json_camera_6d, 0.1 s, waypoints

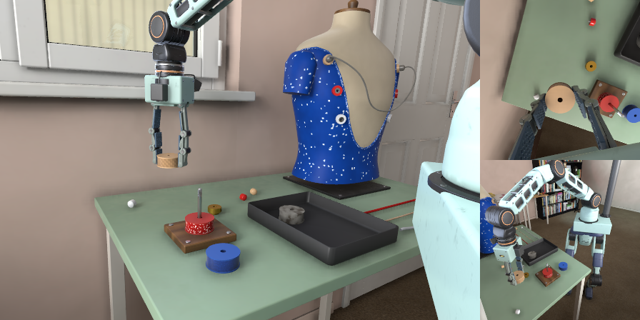R -165 -10 755, -4 98 21, 93 11 -34, 56. Base. Camera 286, 4 -98 -21
{"arm": {"position": [-0.165, -0.010, 0.755], "rotation": [0.360, -0.179, 0.915, 0.932, 0.114, -0.344], "gripper": 0.056}, "base": [0.000, 0.000, 0.000]}

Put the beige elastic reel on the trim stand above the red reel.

{"arm": {"position": [-0.140, -0.008, 0.714], "rotation": [0.061, -0.198, 0.978, 0.997, 0.054, -0.051], "gripper": 0.047}, "base": [0.000, 0.000, 0.000]}
